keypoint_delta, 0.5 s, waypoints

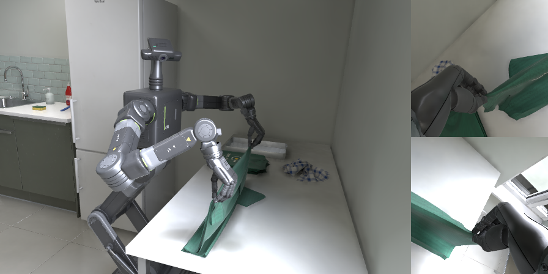R 58 430 865, -25 96 9, 91 27 -31, 0, tips 14 37 125, 22 50 126, 2 51 125, -12 47 122, -28 49 109. L 254 429 1453, -25 96 9, -91 -27 31, 0, tips 18 -40 124, 22 -54 126, 5 -47 126, -12 -47 121, -27 -49 110. Base. Camera 1450, 1 26 96, 100 -4 0

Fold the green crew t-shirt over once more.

R538543488496499500496499500t506540478i496476488m502489494r500500500l500500500 L537543488497498500497499500t503461477i496526487m500512493r500499500l500500500
